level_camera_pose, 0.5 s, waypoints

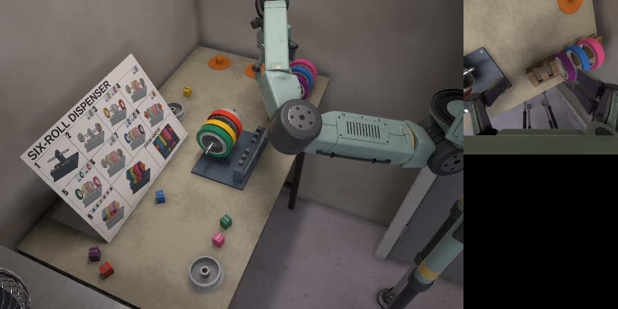R 119 682 960, 7 98 17, 76 -17 63, 117. Base. Camera 864, -1 74 67, 100 1 0
R530671490507598517576483563117 B500500500

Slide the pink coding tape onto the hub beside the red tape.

R544673507508598517599490511117
